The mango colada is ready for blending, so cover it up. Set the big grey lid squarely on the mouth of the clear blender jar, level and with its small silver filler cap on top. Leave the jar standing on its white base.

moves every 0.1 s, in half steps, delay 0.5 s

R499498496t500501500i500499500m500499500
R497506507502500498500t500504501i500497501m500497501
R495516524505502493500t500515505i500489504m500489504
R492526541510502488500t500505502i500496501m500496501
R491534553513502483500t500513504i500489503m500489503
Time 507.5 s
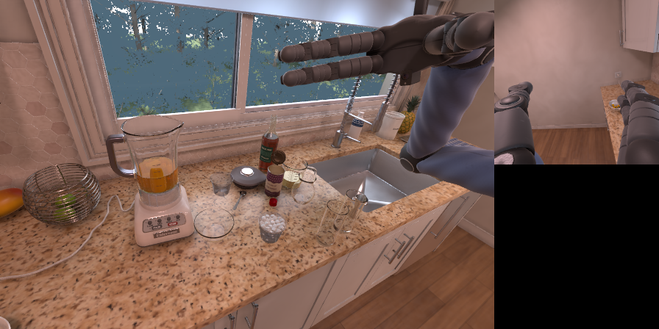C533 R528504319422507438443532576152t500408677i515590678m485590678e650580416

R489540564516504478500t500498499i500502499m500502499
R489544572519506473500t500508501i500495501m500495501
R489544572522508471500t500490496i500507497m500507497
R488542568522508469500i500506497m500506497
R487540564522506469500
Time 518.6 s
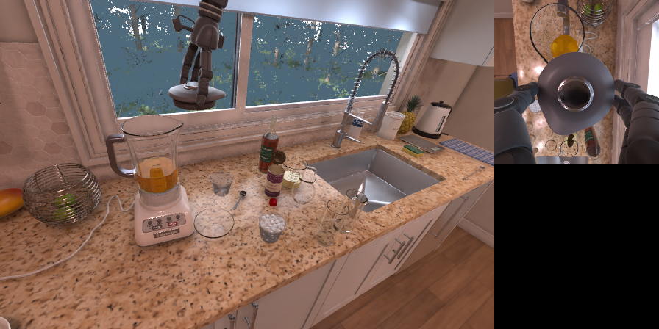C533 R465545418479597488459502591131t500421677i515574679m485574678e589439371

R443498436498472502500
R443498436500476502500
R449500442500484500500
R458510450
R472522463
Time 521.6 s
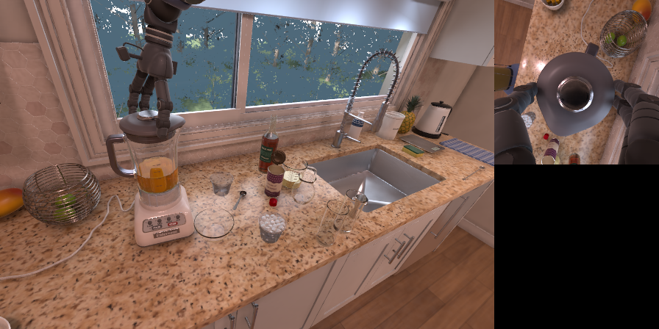C533 R441560392482597481434503575131t500421676i515574678m485573678e567450362

R501500494
R501496494
R503494493
hold
hold
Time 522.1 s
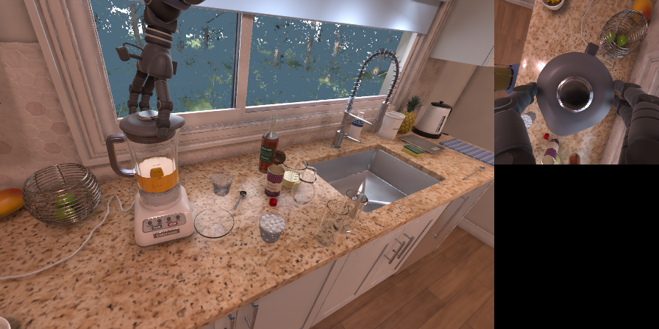C533 R441560392483597481434503575131t500420676i515574678m485573678e566450362

hold
hold
Rt500532503i500475502m500475502
Rt500511502i500492501m500492501
Rt500499500i500501500m500501500
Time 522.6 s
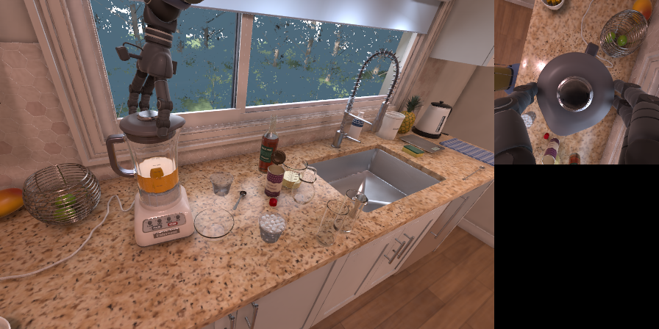C533 R441560392483597481434503575131t500420676i515574678m485573678e567449362

Rt500498500i500502500m500502500
Rt500497500i500503500m500503500
Rt500496500i500503500m500503500
Rt500491500i500511500m500511500
Rt500493500m500511500
R500500498t500497500m500507500
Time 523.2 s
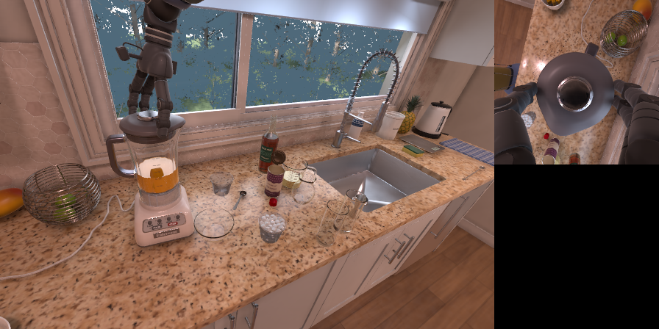C533 R441560392483597481434503575133t500419676i515575678m485575678e567448362

hold
hold
hold
R502494498
R504480499
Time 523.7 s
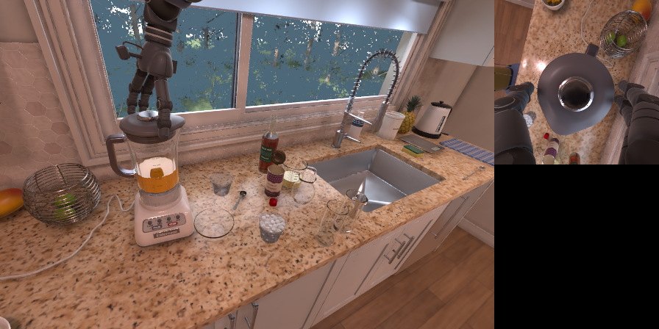C533 R441559392482597481434502575152t500410676i515586678m485586678e567448362

R507462503
R512442510
R520430516500502500500
R531424528500510500500
R543426540500520500500
R551440548500522500500
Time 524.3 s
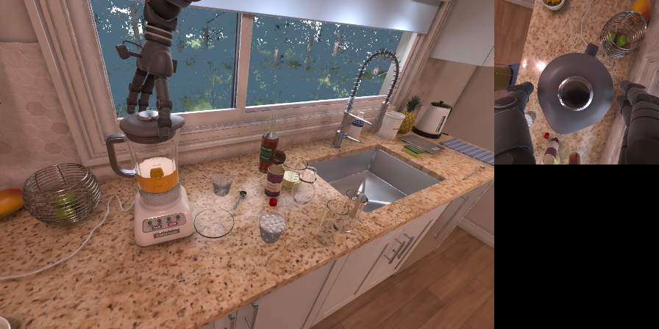C533 R441558392482597482434502575152t500410676i515588678m485588678e568448361

R552456550500520500500
R544474544500514500500
R531484532500510500500
R516490515
R504494501500502498500
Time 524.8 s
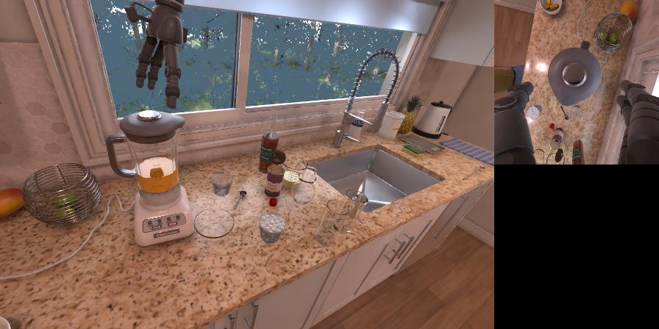C533 R448540399481597483441502580152t500410676i515588678m485588678e576439361

hold
hold
hold
hold
hold
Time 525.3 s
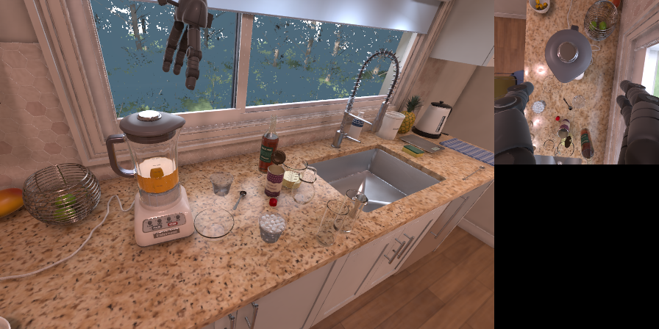C533 R458533410478596485451502587152t500410676i515588678m485588678e586435364

hold
hold
hold
hold
R499498496
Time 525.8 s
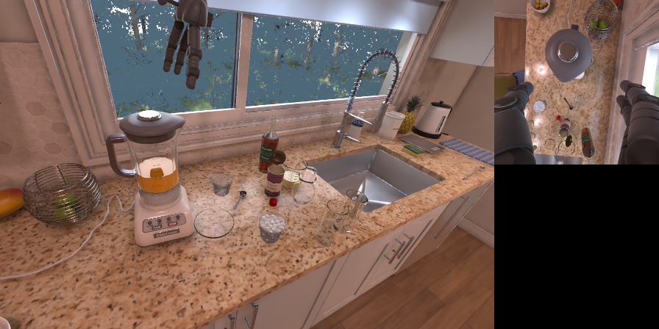C533 R458533410479597485451503587152t500410676i515588678m485588678e585435364

hold
hold
hold
hold
hold
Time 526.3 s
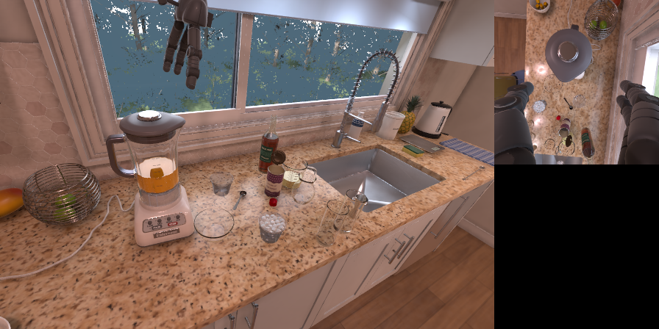C533 R458533410479597485451503587152t500410676i515588678m485588678e585435364

hold
hold
hold
hold
hold
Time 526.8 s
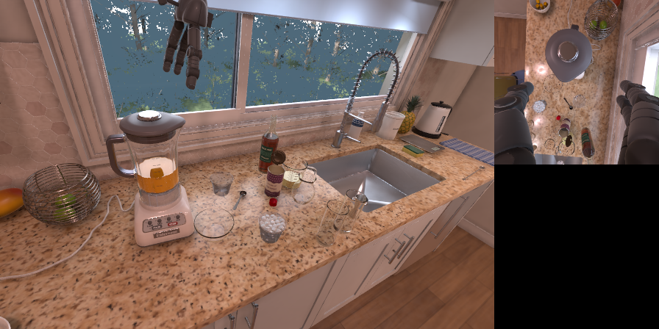C533 R458533410479597485451503587152t500410676i515588678m485588678e585435364

done
